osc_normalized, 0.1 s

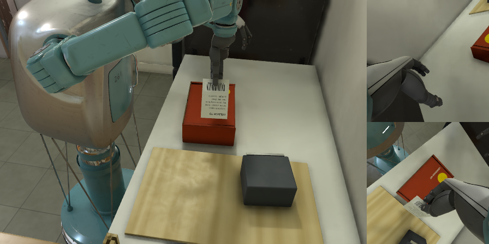R 456 -40 197, 5 -67 -74, -6 74 -67, 0, tips 15 40 124, 21 50 125, 4 51 125. L 483 336 146, 0 0 -100, -99 14 0, 77, tips 15 -1 125, 21 -93 126, 4 -93 125. Base. Camera 516 -820 675, -15 76 -63, 98 19 -1

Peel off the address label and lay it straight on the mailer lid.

[-0.027, 0.121, -0.032, 0.000, 0.000, 0.000, 1.00, 0.000, 0.000, 0.000, 0.000, 0.000, 0.000, 0.000, 0.000, 0.000, 0.000, 0.000, 0.000, 0.000, 0.000, 0.000, -0.60, 0.000, 0.000, 0.000, 0.000, 0.000, 0.000, 0.000, 0.000, 0.000, 0.000, 0.000, 0.000]
